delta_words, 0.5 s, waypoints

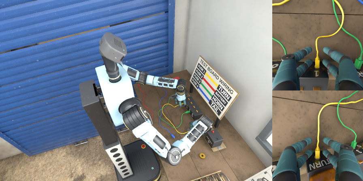R 276 1076 617, -7 94 34, -27 -34 90, 27, tips 18 -21 131, 19 22 131, -19 21 131, -19 -21 131. L 212 1073 860, 0 100 0, -26 0 97, 27, tips 19 21 131, 19 -22 131, -19 -21 131, -19 21 131. Base. Camera 1922, -10 71 70, 99 14 0

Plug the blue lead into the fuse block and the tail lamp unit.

R left 50 up 54 near 29 tipnear 1 cw 6 tipright 4 close 1t500500500i500500500m500500500r500500500 L left 58 up 57 away 8 tipaway 1 ccw 10 tipright 8 close 1t500500500i500500500m500500500r500500500 B500500500
